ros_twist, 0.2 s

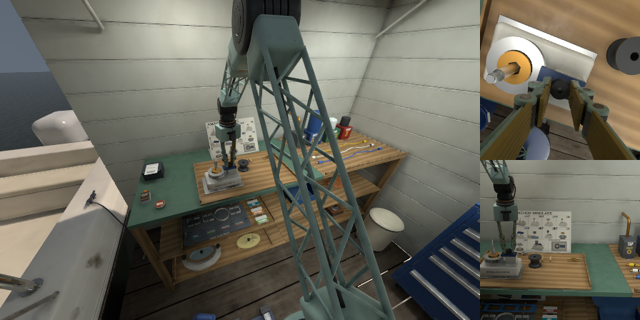R 859 -26 169, 0 0 -100, 23 -97 0, 30. Base. Camera 64 181 722, 79 -27 -55, -33 -94 0

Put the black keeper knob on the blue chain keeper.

twist: {linear: {x: 0.000, y: 0.000, z: 0.000}, angular: {x: 0.00, y: 0.00, z: -0.16}}
gripper: {position: 0.041}
cmd_vel: {linear: {x: 0.000, y: 0.000}, angular: {z: 0.00}}
